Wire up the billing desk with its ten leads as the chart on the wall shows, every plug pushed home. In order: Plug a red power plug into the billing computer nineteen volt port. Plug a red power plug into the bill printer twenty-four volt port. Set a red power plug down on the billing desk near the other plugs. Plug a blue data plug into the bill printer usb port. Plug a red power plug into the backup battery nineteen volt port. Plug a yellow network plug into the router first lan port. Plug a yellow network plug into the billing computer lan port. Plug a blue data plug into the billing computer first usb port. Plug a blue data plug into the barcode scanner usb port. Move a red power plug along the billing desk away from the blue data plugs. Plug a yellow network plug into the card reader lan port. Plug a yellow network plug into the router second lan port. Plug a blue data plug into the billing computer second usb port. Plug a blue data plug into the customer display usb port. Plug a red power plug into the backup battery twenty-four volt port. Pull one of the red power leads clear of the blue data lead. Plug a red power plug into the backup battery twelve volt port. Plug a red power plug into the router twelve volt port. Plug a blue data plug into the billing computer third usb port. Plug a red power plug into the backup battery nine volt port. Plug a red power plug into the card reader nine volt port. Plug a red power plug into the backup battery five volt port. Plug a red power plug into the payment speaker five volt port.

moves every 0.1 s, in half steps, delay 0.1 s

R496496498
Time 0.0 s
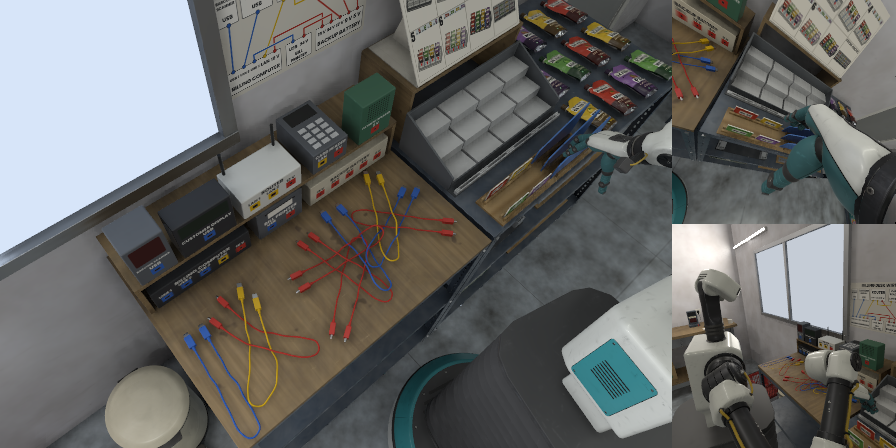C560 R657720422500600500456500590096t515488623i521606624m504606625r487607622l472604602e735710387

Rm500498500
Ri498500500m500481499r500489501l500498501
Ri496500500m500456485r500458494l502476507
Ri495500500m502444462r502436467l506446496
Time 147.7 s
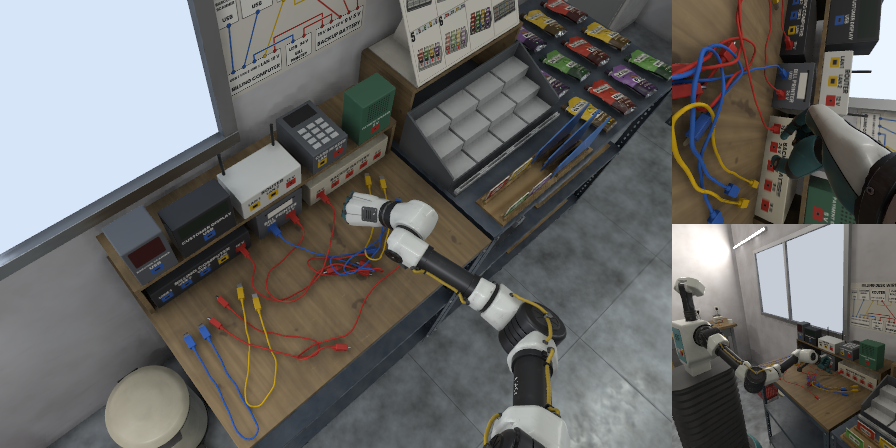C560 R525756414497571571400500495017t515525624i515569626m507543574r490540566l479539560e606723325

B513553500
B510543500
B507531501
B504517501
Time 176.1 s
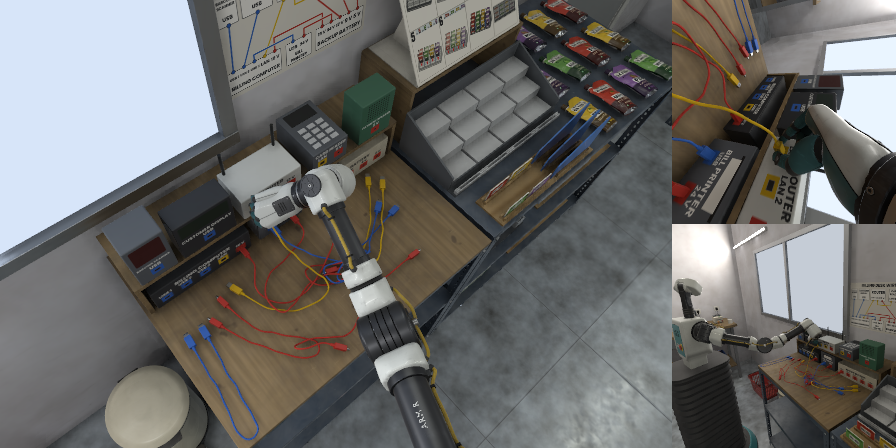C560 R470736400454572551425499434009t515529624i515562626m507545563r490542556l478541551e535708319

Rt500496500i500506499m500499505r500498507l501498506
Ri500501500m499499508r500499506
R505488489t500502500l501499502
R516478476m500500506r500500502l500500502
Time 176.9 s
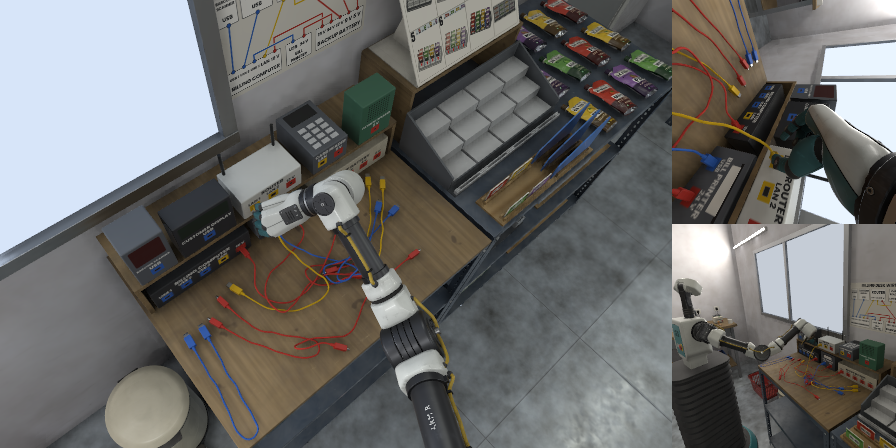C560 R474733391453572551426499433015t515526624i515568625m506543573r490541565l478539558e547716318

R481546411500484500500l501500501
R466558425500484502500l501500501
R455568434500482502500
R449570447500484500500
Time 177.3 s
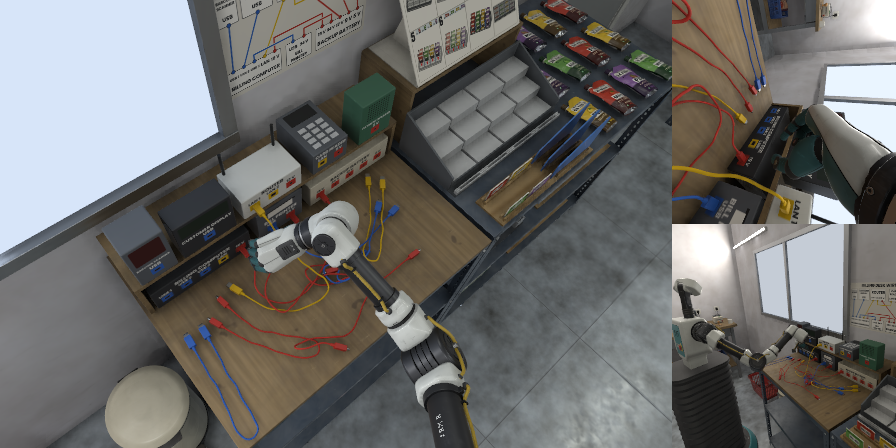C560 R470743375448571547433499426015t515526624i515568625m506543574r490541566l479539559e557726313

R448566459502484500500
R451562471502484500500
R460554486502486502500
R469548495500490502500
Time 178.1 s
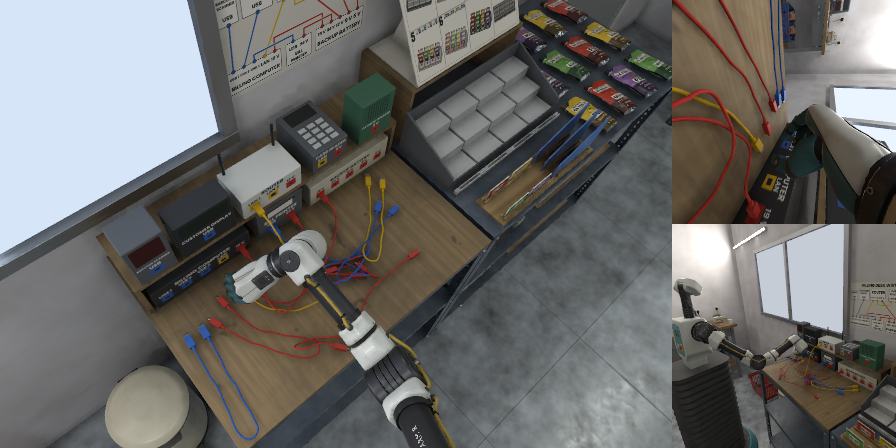C560 R456766368441571539445500416015t515526624i515568625m506543574r490540566l479539560e541734306

R500504498
hold
hold
hold
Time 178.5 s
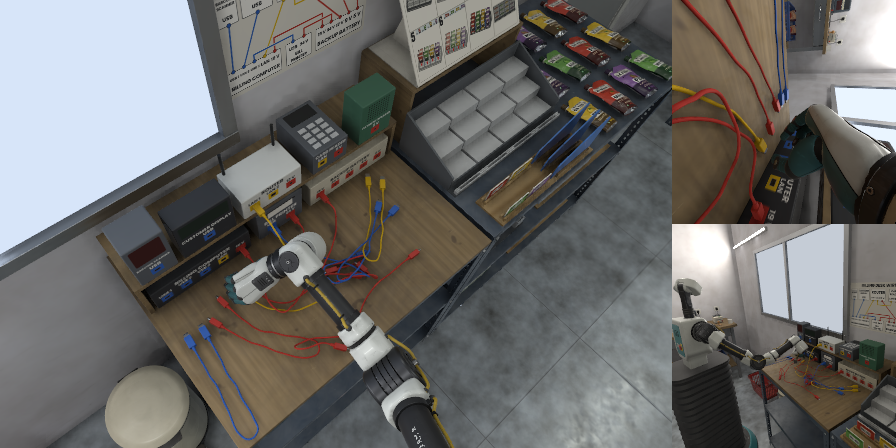C560 R456767368441571539445500416015t515526624i515568625m506543574r490540566l479539560e540734306

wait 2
R500506500500498500500
R500516502500496500500
R500524500500496500500
R500524498
R502522498502498500500
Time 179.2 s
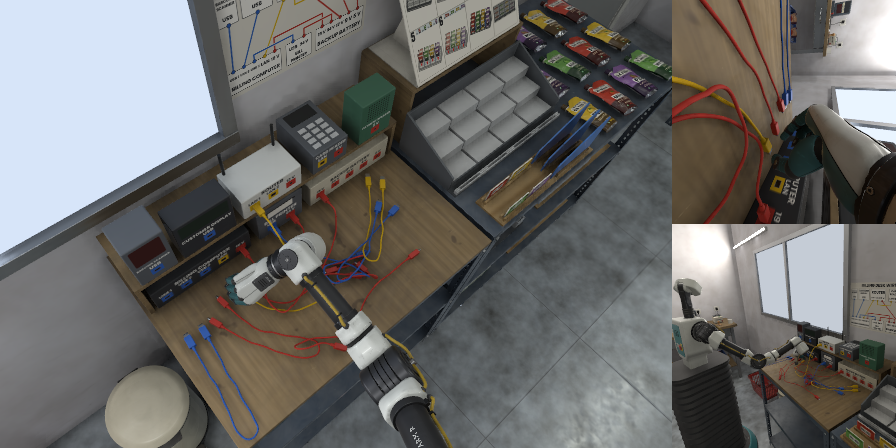C560 R455770368440571537447500415015t515526624i515568625m506543574r490540566l479539560e538733306

R502520498
R502516498
R500510498
R500502498
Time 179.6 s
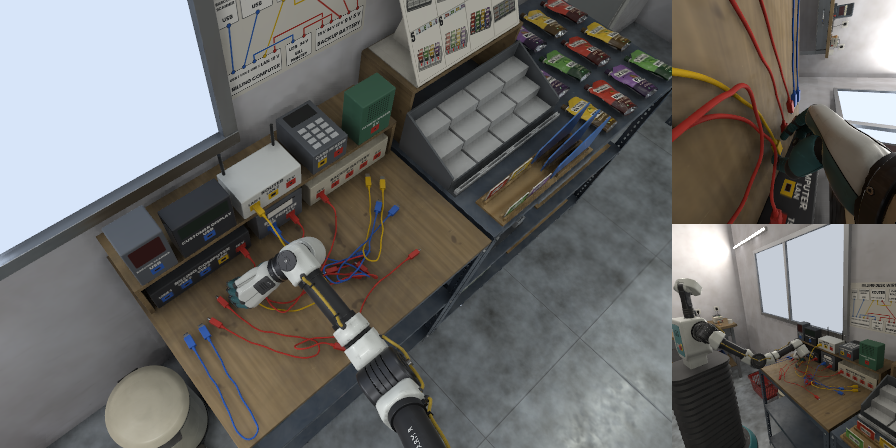C560 R456775368440571537448500415015t515526624i515568625m506543574r490540566l479539560e537734305

hold
R502496496
hold
hold
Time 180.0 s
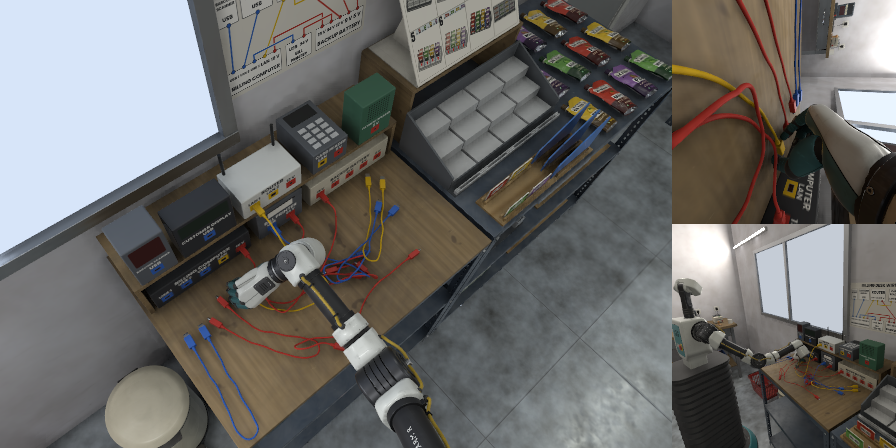C560 R455776369440571537448500415015t515526624i515568625m506543574r490540566l479539560e537734305

Rt500504500i500495500
hold
Ri500495500
Rt500503500i501494500
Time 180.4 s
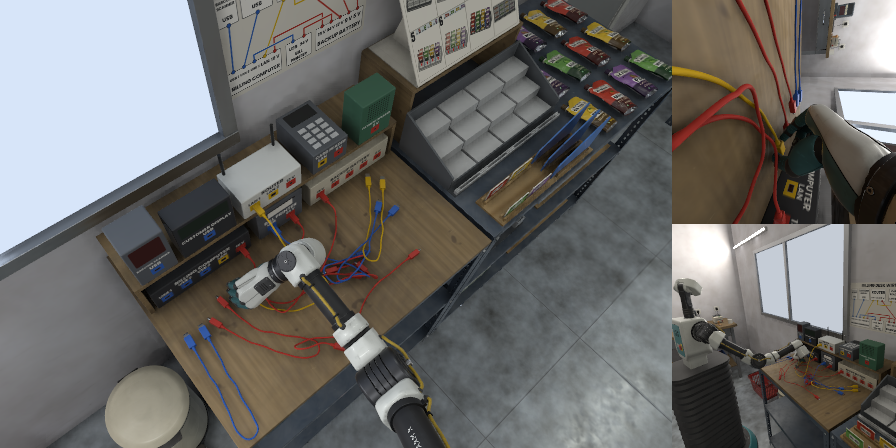C560 R455776368440571537447500415009t515530624i515564626m506543574r490540566l479539560e537734305

Rt500503500
Ri501494500
Rt499503501i500494500
Rt499500500i500497499
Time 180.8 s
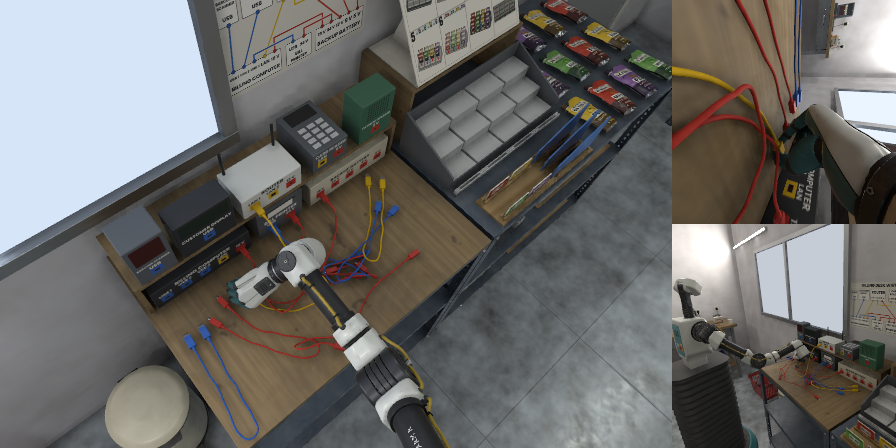C560 R455776368440571537448500415005t515532624i516560626m506543574r490540566l479539560e537734305

Rt501512497i502487496m500500499r500500499l500500499
Rt502521493i504478491m500500497r500500497l500500497
Rt502515496i503485495l501500497
Rm500500497r500500497
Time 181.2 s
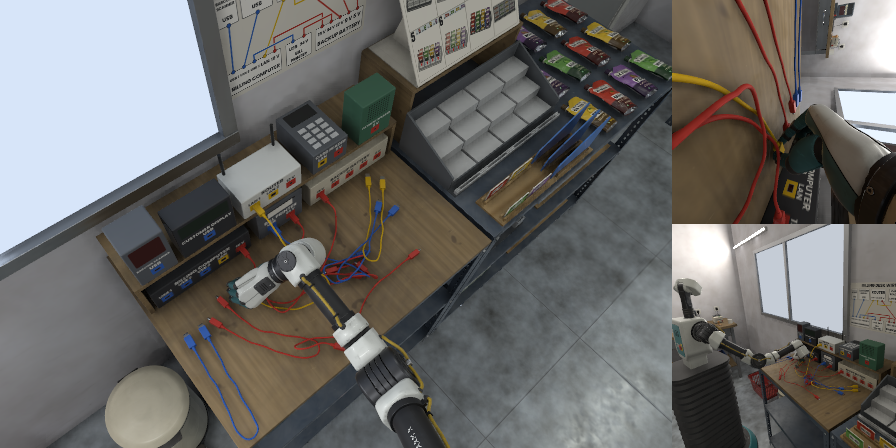C560 R455776368440571537447500415003t515532625i516557626m506543571r490540563l479539557e537734305

Rm500500497r500500497l501501498
Rt502517495i502483494m500500497l500500498
Rt502520493i502480492m500500497r500500497l500500498
R502496496t503523492i504476490m500500497r500500497l500500498
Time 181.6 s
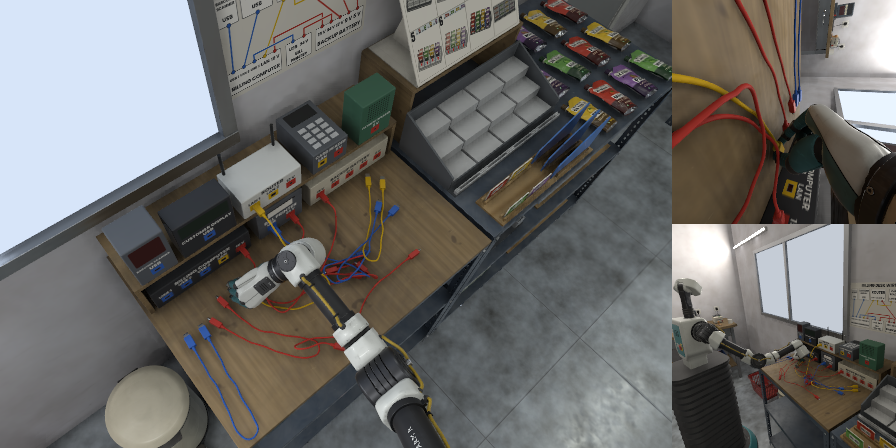C560 R455776368440571537447500415003t515532625i516557626m506543568r490540561l479540555e537734305

R502482496t502521493i504478491m500500497l500501498
R503466494500502500500t502514496i503486495m500500497r500501497l500501498
R507456491500510500500m500500497l500501498
R513458491500520500500m500501498
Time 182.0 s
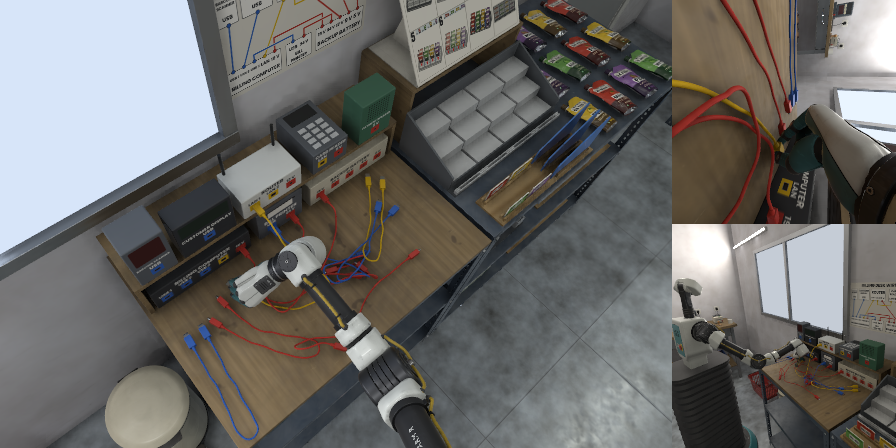C560 R456772368440571538446500416003t514532625i517557626m506543565r490541558l479541553e538734305

R516468494500526500500r499501499l500501499
R510480503500528502500
R500492516500528502500
R486500525500526500500m500501499r500502499
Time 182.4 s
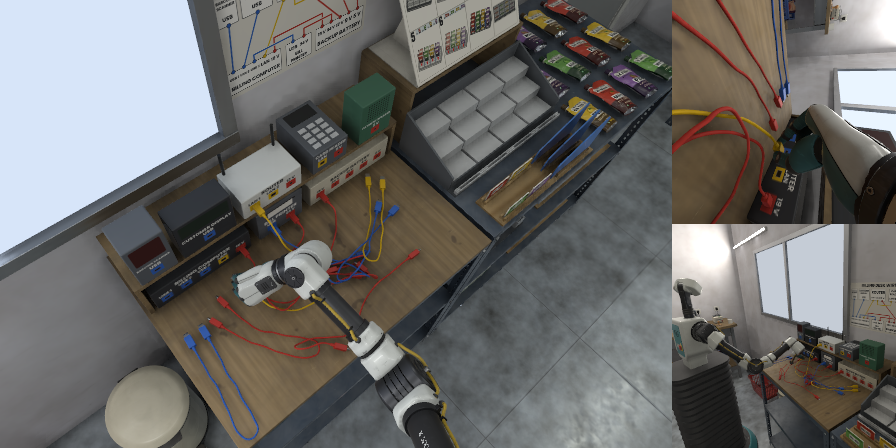C560 R459767370449571549430500428003t514532625i517557626m506544563r490542556l478542551e547739303

R479506530500518500500
R475508531500512500500
R480506524
R485500514t503517494i502483493
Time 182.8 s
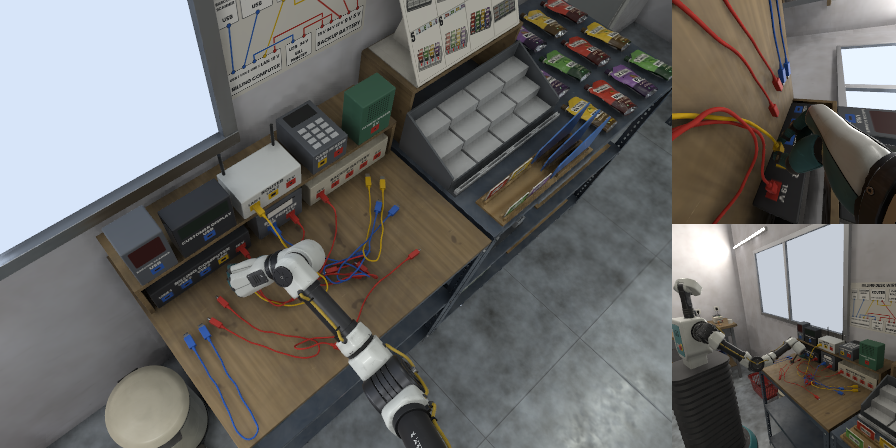C560 R454769376454571553424499435004t514532625i517557626m506545562r490543556l478542551e540738302

R493498507t502515495i501485494
R496498504t502514496i501486495
hold
hold
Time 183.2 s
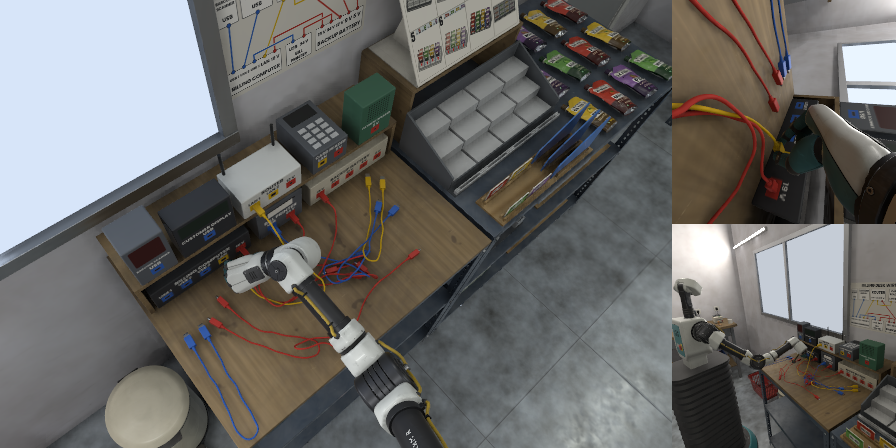C560 R453770378454571554424500435004t514532625i516557626m506545562r490543556l478542551e536736303

R500494496
hold
hold
hold
R494496503496500504500
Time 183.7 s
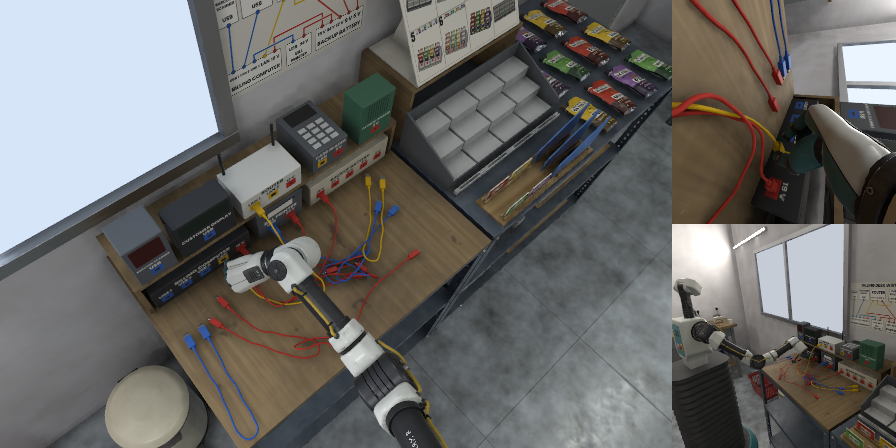C560 R453770378454571554424500435004t514532625i516557626m506545562r490543556l478542551e536736303

R491496507491500507500
R491494509
R493496507
R492494503
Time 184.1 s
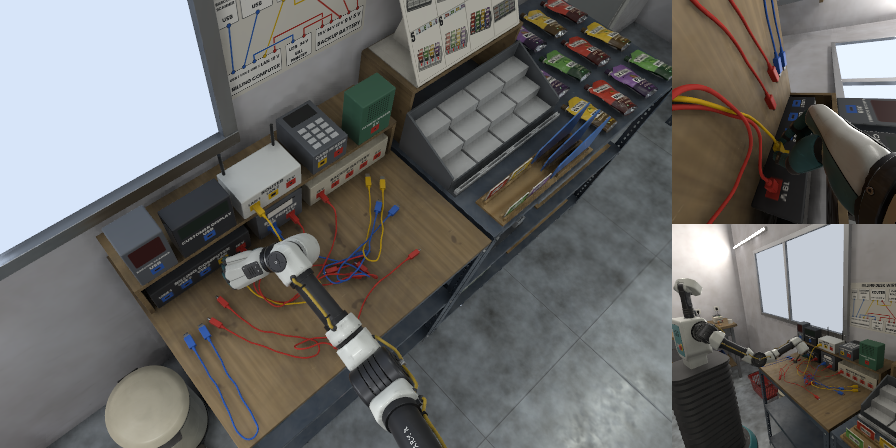C560 R451770380452572550424495435004t514532625i516557626m506545562r490543556l478542551e533732305

R492494503
hold
hold
Rt501517494i503483493
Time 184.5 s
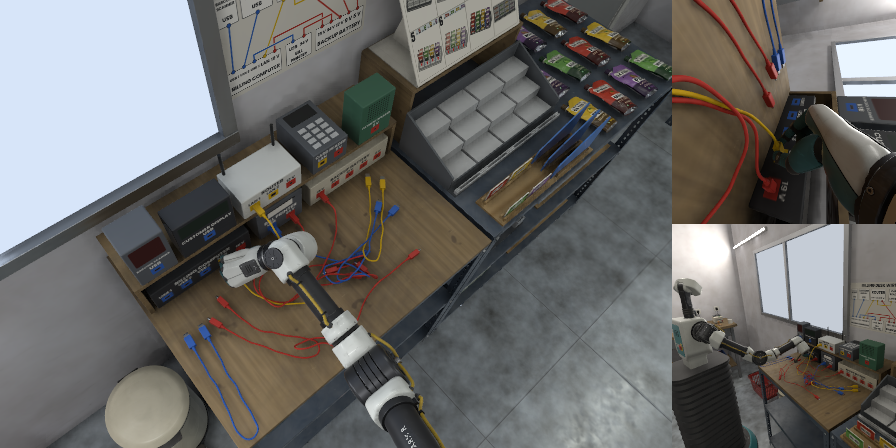C560 R450770380452572550424495435004t515532625i516557626m506545562r490543556l478542551e531731306

Rt501520494i503480492
R500496498t501522492i504478490
Rt502525491i505476489
Rt502527489i505473487
Rt502529488i505472486
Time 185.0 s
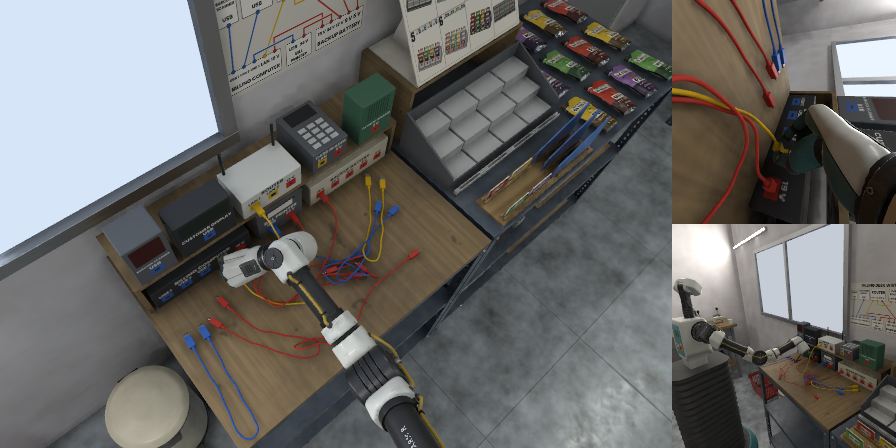C560 R450770380452572550424495435003t515532625i516556626m506545562r490543556l478542551e531731306

hold
R496496500t504535484i507466481
R493498507504500500500t504536483i507465480
R489498509i507465479
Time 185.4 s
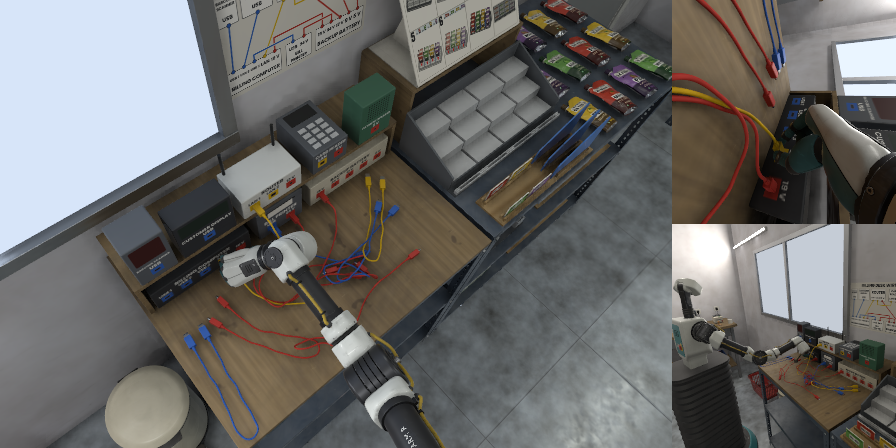C560 R449770381452572551424495435003t515533624i516556626m506545562r490543556l478542551e530730306

R491498509
R493496511
R493496513
R493498511
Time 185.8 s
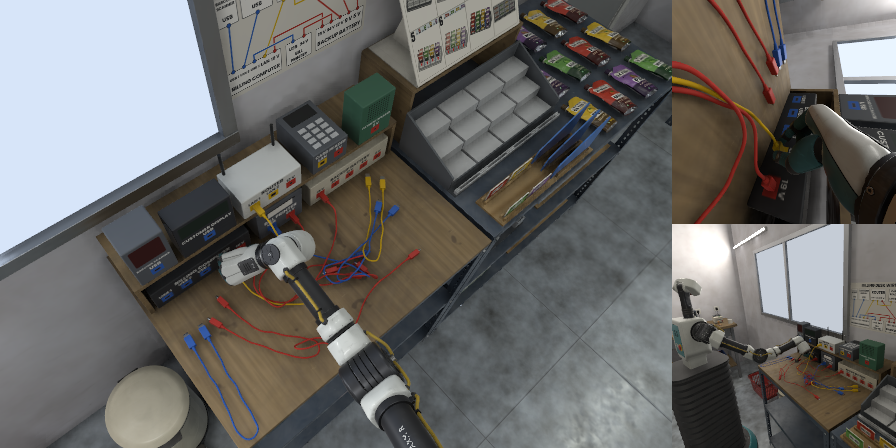C560 R449770382452571551424496435003t515533624i516556626m506545562r490543556l478542551e527728307

R495498509
hold
hold
R494498505
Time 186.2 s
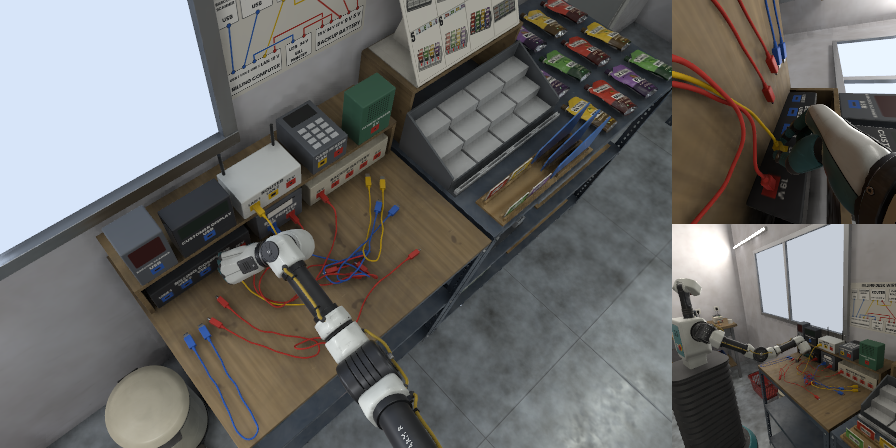C560 R448770383452571551424496435003t515533624i516556626m506545562r490543556l478542551e527727307

R496496500
R498496496
R499496494
R501496492
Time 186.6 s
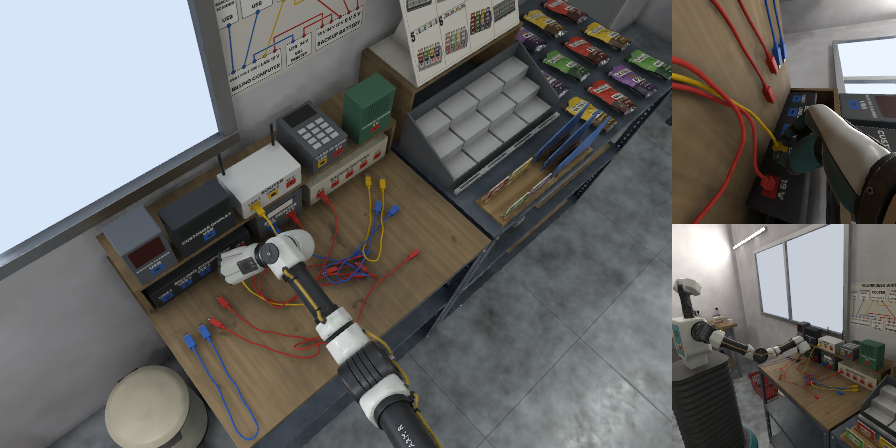C560 R448770382452571552424496435003t515533624i516556626m506545562r490543556l478542551e528728307

hold
hold
Rt503533485i507467482
Rt503536483i507464479
Rt502528488i505472486
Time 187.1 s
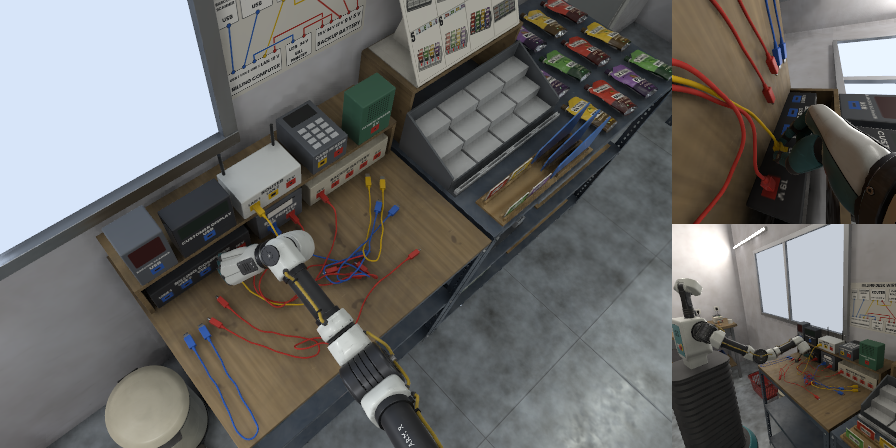C560 R448770382452571552424496436003t514533624i516556626m506545562r490543556l478542551e529730306

Rt501510497i502490496
Rt500499500i499501500
Rt500497500i499503500
Rt500496500i499505500
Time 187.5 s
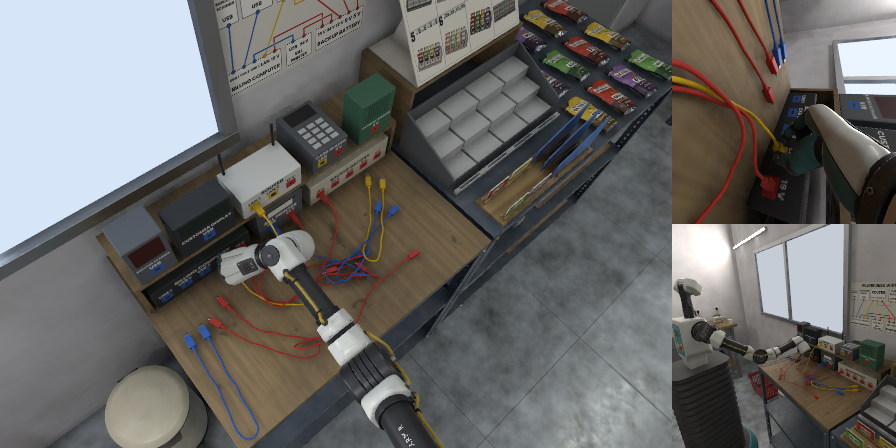C560 R448770382452571552424496436006t514531625i516557626m506545562r490543556l478542551e529730306

Rt501491499i499513499m500499505r500498504l501498502
Rt501492499i499511499m500500505r500499503l500499503
Rt501497500i500507500m500500506r500498507l501498506
Ri500501500m500500503r500499504
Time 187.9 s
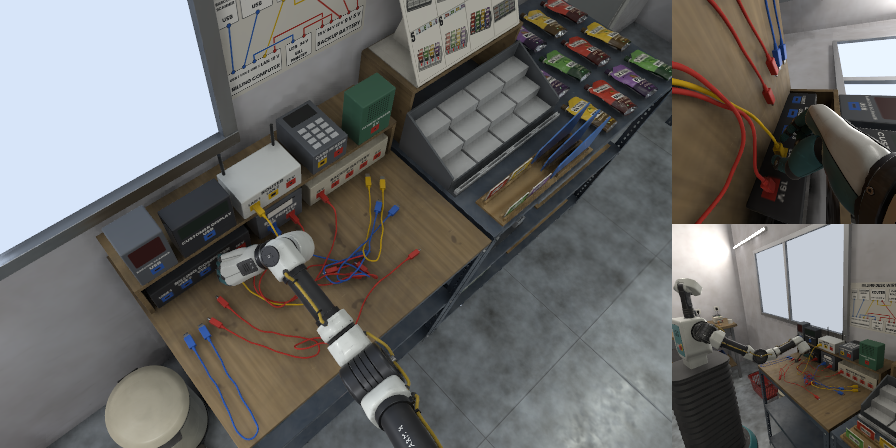C560 R448770382452571552424496435018t515524624i515567625m506545566r490542558l478540553e529730306

Rt500503500m500498505l500500503
R502492496t500502500m500498504r500500502l500500502
R509478489m500499504r500500502l500500502
R518464476r500500502
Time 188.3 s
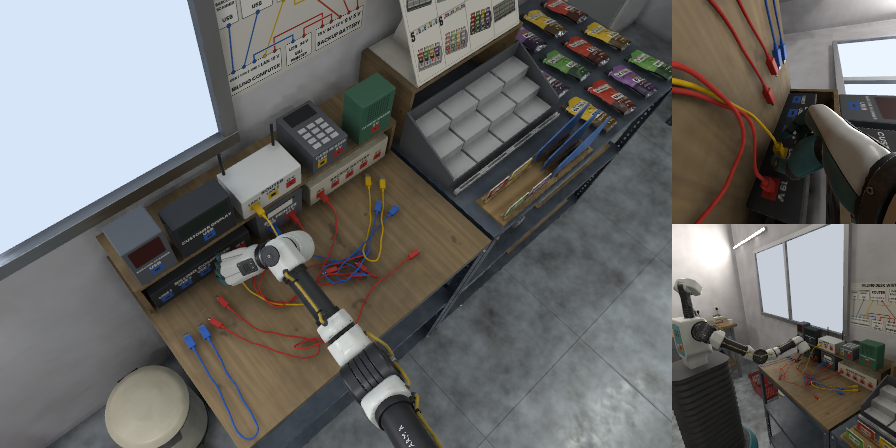C560 R448770382452571552424496435017t515525624i515569625m507543571r490541563l478540557e529730306

R522452456m500501502r500500502
R520446438
R506452417502502500500r500499501
R491460404502504500500
